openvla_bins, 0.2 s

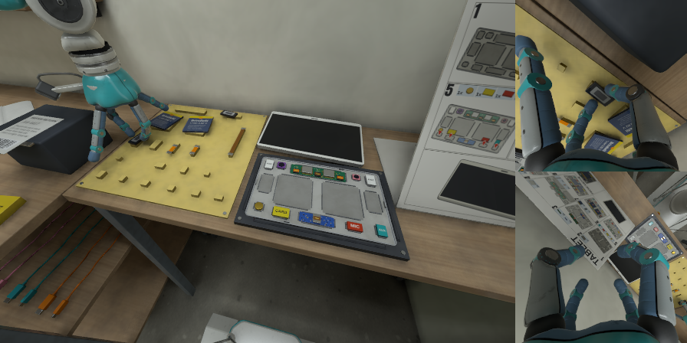R 259 -253 75, 27 64 72, -94 1 35, 60, tips 0 -37 123, 36 0 123, 0 36 123, -36 0 123. L -257 -81 411, 0 70 72, -93 -26 25, 19, tips 0 16 123, 93 0 111, 0 -16 123, -96 0 109. Base. Head 13 46. Camera 259, 0 -70 -72

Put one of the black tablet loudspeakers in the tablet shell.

128 128 128 128 128 128 121 128 128 128 128 128 128 128 128 128 128 128 128 128 128 128 128 128 128 28 128 124 128 128 128 128 128 131 128 128 128 128 128 128 128 128 128
